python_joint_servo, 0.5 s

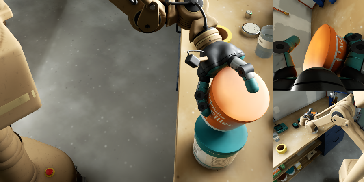R joints -50 60 135 -64 64 -102, 646 466 1141, 90 -18 -40, -39 7 -92, 118, tips 0 -60 119, 64 37 117, -65 37 117. Torso joints 289. Camera 864 17 1695, -50 39 -77, 62 79 0
arm.servo_j([-0.877, 1.051, 2.351, -1.115, 1.113, -1.786])
arm.gripper.move(0.118)
arm.move_thumb(0.000, -0.060, 0.119)
arm.move_index(0.064, 0.037, 0.117)
arm.move_middle(-0.065, 0.037, 0.117)
torso.move(0.289)

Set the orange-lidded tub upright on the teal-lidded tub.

arm.servo_j([-0.888, 1.145, 2.514, -1.400, 1.043, -1.659])
arm.gripper.move(0.103)
arm.move_index(0.019, 0.010, 0.109)
arm.move_middle(-0.018, 0.010, 0.109)
